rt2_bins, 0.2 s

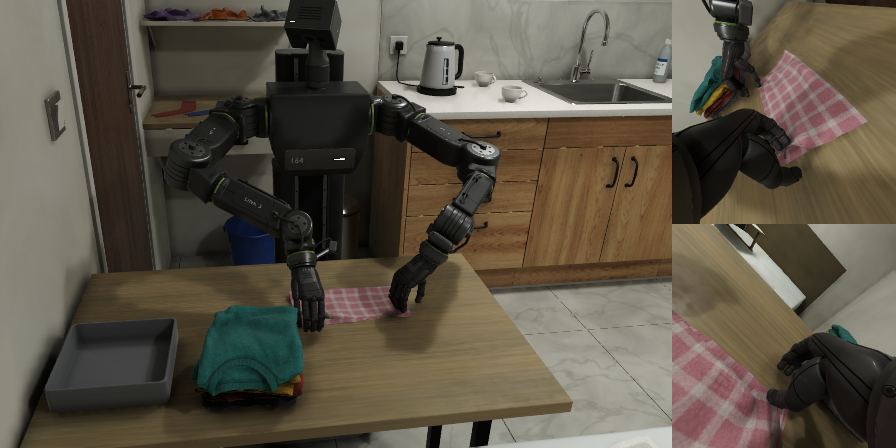R 623 -84 777, 14 1 -99, 99 9 14, 28, tips 13 19 104, 17 60 105, 3 60 105, -11 60 102, -23 62 92. L 575 134 781, -1 8 -100, -14 99 9, 32, tips 12 -17 104, 18 -62 105, 3 -62 105, -11 -62 102, -23 -64 92. Base. Camera 1656 -239 1489, -89 17 -42, 17 98 2

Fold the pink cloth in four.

0 130 128 128 128 128 128 166 128 128 128 128 128 128 128 128 128 128 128 128 128 128 128 128 133 127 128 128 128 153 128 128 128 128 128 128 128 128 128 128 128 128 128 128 128 128 128 128
